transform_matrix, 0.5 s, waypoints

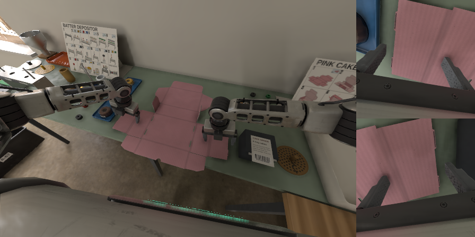R 384 -131 33, -3 -24 -97, -13 -96 24, 104. L 447 330 32, 3 23 -97, -14 -96 -24, 104. Base. Head 9 54. Camera 112 11 536, 58 9 -81, 15 -99 0
right matrix: 0.992 -0.126 -0.032 0.384 -0.129 -0.963 -0.236 -0.131 -0.001 0.238 -0.971 0.033; gripper: 0.104
left matrix: 0.990 -0.135 0.032 0.447 -0.139 -0.962 0.234 0.330 -0.001 -0.236 -0.972 0.032; gripper: 0.104
base: 0.000 0.000 0.000
head: 0.155 0.939

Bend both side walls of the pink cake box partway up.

right matrix: 0.992 -0.129 0.009 0.385 -0.129 -0.988 0.081 -0.130 -0.001 -0.082 -0.997 0.018
left matrix: 0.990 -0.138 -0.013 0.446 -0.138 -0.987 -0.081 0.328 -0.002 0.083 -0.997 0.019
